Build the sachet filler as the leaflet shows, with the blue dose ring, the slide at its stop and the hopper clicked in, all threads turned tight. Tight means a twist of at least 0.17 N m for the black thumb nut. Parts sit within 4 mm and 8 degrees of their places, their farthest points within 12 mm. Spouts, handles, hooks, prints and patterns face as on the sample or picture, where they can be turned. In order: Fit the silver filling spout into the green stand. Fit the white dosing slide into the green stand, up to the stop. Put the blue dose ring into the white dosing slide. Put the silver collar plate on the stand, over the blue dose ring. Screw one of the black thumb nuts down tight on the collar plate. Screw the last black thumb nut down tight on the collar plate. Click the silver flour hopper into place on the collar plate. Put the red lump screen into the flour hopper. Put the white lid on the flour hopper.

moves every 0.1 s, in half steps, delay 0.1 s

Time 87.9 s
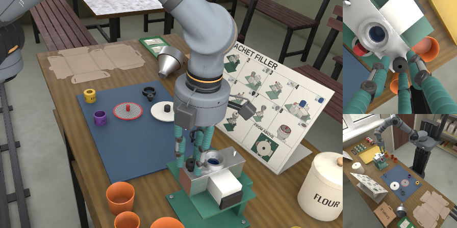C537 R517621371501600500567500425033e468516380

R500500500500394500500
R500500500502394500500
R500500500502394500500
R500500500500394498500
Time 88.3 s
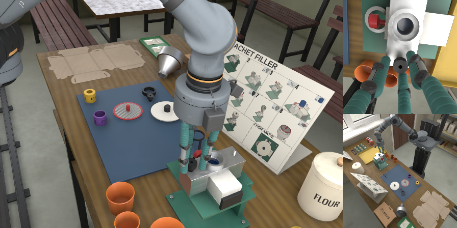C537 R517621371500600500600500497033e468515378

R500500500500392498500
R500498500500392500500
R500500500500394500500
R500500500500394500500
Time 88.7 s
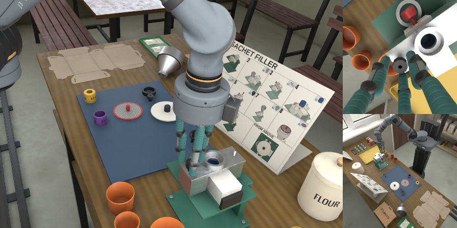C537 R517621371501600500571499570033e468514376

R500500500500394500500
R500500500500392500500
R500500500500392500500
R500500500500394500500
